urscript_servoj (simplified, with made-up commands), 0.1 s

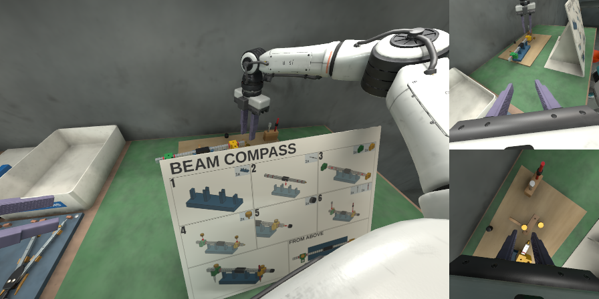R joints 112 39 -121 69 -70 82 104, 567 -329 96, 0 -3 -100, -98 -17 1, 39. L joints 11 68 3 117 -67 71 -43, 428 228 160, 29 -76 -57, -93 -36 0, 60. Torso joints 393. Base. Head -25 42. Camera 147 -35 463, 68 -31 -67, -42 -91 0
right: servoj([1.9512, 0.6810, -2.1124, 1.2057, -1.2165, 1.4284, 1.8146])
right: rq_move(178)
left: servoj([0.1897, 1.1820, 0.0517, 2.0377, -1.1767, 1.2318, -0.7424])
left: rq_move(136)
set_torso([0.393])
set_base([0.000, 0.000, 0.0000])
set_head([-0.4280, 0.7288])

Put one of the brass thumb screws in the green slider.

right: servoj([1.9025, 0.7015, -2.1066, 1.1893, -1.2165, 1.3856, 1.7654])
left: servoj([0.1886, 1.1822, 0.0525, 2.0368, -1.1762, 1.2324, -0.7439])
set_base([0.000, 0.000, -0.0003])
